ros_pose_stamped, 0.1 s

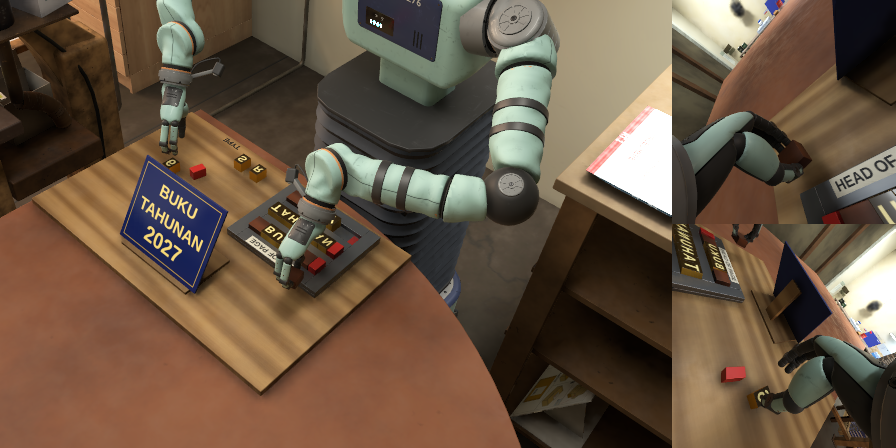R 429 -270 838, 0 1 -100, 87 50 1, 42, tips 13 12 105, 18 67 106, 3 67 105. L 515 127 826, -3 -1 -100, -98 -19 3, 25, tips 13 -20 104, 17 -58 105, 3 -58 105. Base. Camera 1137 648 1771, -58 -41 -71, -64 76 9
right_pose: {position: {x: 0.4289, y: -0.2701, z: 0.8384}, orientation: {x: 0.500, y: 0.866, z: 0.004, w: 0.001}}
right_gripper: {position: 0.0424}
right_thumb: {thumb_x: 0.0126, thumb_y: 0.0119, thumb_z: 0.1045}
right_index: {index_x: 0.0175, index_y: 0.0667, index_z: 0.1056}
right_middle: {middle_x: 0.0030, middle_y: 0.0671, middle_z: 0.1052}
left_pose: {position: {x: 0.5151, y: 0.1267, z: 0.8262}, orientation: {x: 0.771, y: -0.637, z: -0.008, w: 0.010}}
left_gripper: {position: 0.0252}
left_thumb: {thumb_x: 0.0127, thumb_y: -0.0203, thumb_z: 0.1044}
left_index: {index_x: 0.0173, index_y: -0.0579, index_z: 0.1051}
left_middle: {middle_x: 0.0031, middle_y: -0.0584, middle_z: 0.1053}
base: {forward: 0.0000, left: 0.0000, turn_left: 0.000}

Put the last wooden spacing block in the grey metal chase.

right_pose: {position: {x: 0.4289, y: -0.2701, z: 0.8385}, orientation: {x: 0.500, y: 0.866, z: 0.004, w: 0.001}}
right_gripper: {position: 0.0427}
right_thumb: {thumb_x: 0.0128, thumb_y: 0.0113, thumb_z: 0.1045}
right_index: {index_x: 0.0175, index_y: 0.0673, index_z: 0.1056}
right_middle: {middle_x: 0.0030, middle_y: 0.0672, middle_z: 0.1052}
left_pose: {position: {x: 0.4623, y: 0.1182, z: 0.8245}, orientation: {x: 0.753, y: -0.658, z: -0.019, w: 0.021}}
left_gripper: {position: 0.0103}
left_thumb: {thumb_x: 0.0137, thumb_y: -0.0339, thumb_z: 0.1010}
left_index: {index_x: 0.0170, index_y: -0.0494, index_z: 0.1028}
left_middle: {middle_x: 0.0033, middle_y: -0.0537, middle_z: 0.1040}
